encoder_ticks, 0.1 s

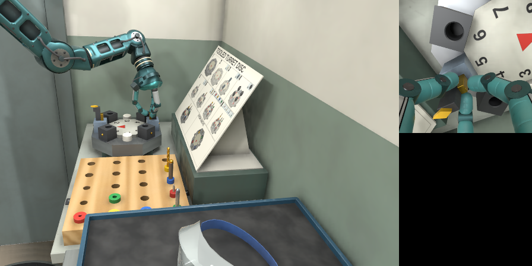R joints -43 32 70 -41 -97 -96, 488 275 979, 4 2 -100, -67 74 -1, 15, tips 0 -18 152, 10 6 150, -15 9 153. Torso joints 822. Base. Camera 636 -767 1387, 3 91 -42, 100 0 6
1564,2416,2844,1579,941,954,15,0,-18,152,10,6,150,-15,9,153,822,0,0,2048

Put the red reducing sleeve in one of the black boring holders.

1567,2422,2899,1573,897,911,37,0,-27,152,22,13,152,-24,14,152,822,0,0,2048
